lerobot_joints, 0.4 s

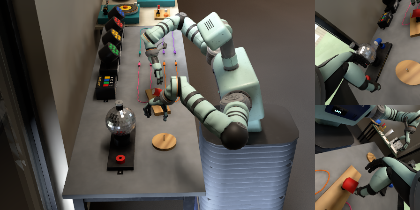R joints 102 84 -70 120 155 -77 -27, 416 -149 153, 0 0 -100, -23 97 0, 56, tips 13 5 105, 20 74 105, 5 74 105. L joints 95 105 -50 135 123 -77 57, 426 232 207, 0 -1 -100, -90 45 -1, 57, tips 13 -4 105, 20 -73 105, 5 -74 105. Torso joints 141. Base. Camera 433 1496 1149, -1 -82 -57, -100 2 -1
{"right_j1.pos": 102.4, "right_j2.pos": 83.6, "right_j3.pos": -69.9, "right_j4.pos": 119.7, "right_j5.pos": 155.2, "right_j6.pos": -77.2, "right_j7.pos": -26.8, "right_grip.pos": 70, "right_thumb_x.pos": 12.5, "right_thumb_y.pos": 4.8, "right_thumb_z.pos": 104.6, "right_index_x.pos": 20.3, "right_index_y.pos": 73.8, "right_index_z.pos": 105.4, "right_middle_x.pos": 5.4, "right_middle_y.pos": 73.7, "right_middle_z.pos": 105.2, "left_j1.pos": 95.0, "left_j2.pos": 105.2, "left_j3.pos": -49.7, "left_j4.pos": 135.4, "left_j5.pos": 123.2, "left_j6.pos": -77.3, "left_j7.pos": 57.0, "left_grip.pos": 70, "left_thumb_x.pos": 13.1, "left_thumb_y.pos": -4.3, "left_thumb_z.pos": 104.6, "left_index_x.pos": 20.3, "left_index_y.pos": -73.3, "left_index_z.pos": 105.1, "left_middle_x.pos": 5.4, "left_middle_y.pos": -73.7, "left_middle_z.pos": 105.5, "t1.pos": 140.7, "forward.pos": 0.0, "left.pos": 0.0, "turn_left.pos": 0.0}

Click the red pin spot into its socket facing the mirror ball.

{"right_j1.pos": 99.1, "right_j2.pos": 82.9, "right_j3.pos": -70.4, "right_j4.pos": 120.5, "right_j5.pos": 151.7, "right_j6.pos": -74.1, "right_j7.pos": -28.8, "right_grip.pos": 71, "right_thumb_x.pos": 11.7, "right_thumb_y.pos": 4.4, "right_thumb_z.pos": 104.4, "right_index_x.pos": 20.5, "right_index_y.pos": 73.7, "right_index_z.pos": 105.5, "right_middle_x.pos": 5.3, "right_middle_y.pos": 74.3, "right_middle_z.pos": 105.3, "left_j1.pos": 90.6, "left_j2.pos": 114.4, "left_j3.pos": -51.4, "left_j4.pos": 130.8, "left_j5.pos": 130.3, "left_j6.pos": -70.3, "left_j7.pos": 35.1, "left_grip.pos": 71, "left_thumb_x.pos": 13.6, "left_thumb_y.pos": -4.3, "left_thumb_z.pos": 104.5, "left_index_x.pos": 20.3, "left_index_y.pos": -73.5, "left_index_z.pos": 105.1, "left_middle_x.pos": 5.4, "left_middle_y.pos": -73.8, "left_middle_z.pos": 105.5, "t1.pos": 140.7, "forward.pos": 0.0, "left.pos": -0.1, "turn_left.pos": 0.0}
